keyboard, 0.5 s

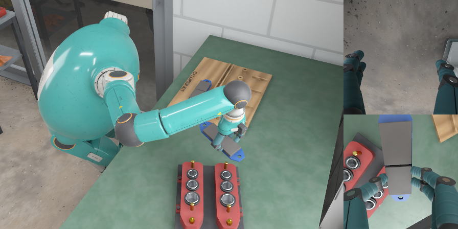R 168 819 762, 2 98 21, 78 -15 61, 39, tips 0 -32 145, 12 24 146, -12 25 146. L -261 1594 1588, 0 100 0, 10 0 -100, 126, tips 0 75 145, 12 -74 147, -12 -74 147. Base. Camera 1812, 0 68 73, 100 0 0

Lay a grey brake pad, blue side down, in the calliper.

R> a6 f11 s114 k6 e38 j6 x15
